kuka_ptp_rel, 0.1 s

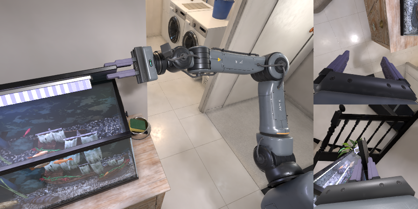R joints 6 134 2 94 10 10 -91, 600 -409 1416, 95 32 8, 16 -66 74, 17. L joints 143 4 -121 75 -71 56 -32, 517 19 1132, 8 -12 -99, -21 -97 10, 94. Torso joints 581. Base. Camera 526 -55 1670, -10 -66 -75, -99 12 3

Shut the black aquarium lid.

R: PTP_REL {A1 0.31, A2 -0.35, A3 -0.06, A4 2.01, A5 -0.01, A6 -0.87, A7 -4.27}
R: GRIP(16.2)
L: PTP_REL {A1 0.05, A2 -0.06, A3 -0.05, A4 -0.10, A5 -0.02, A6 0.10, A7 -0.07}
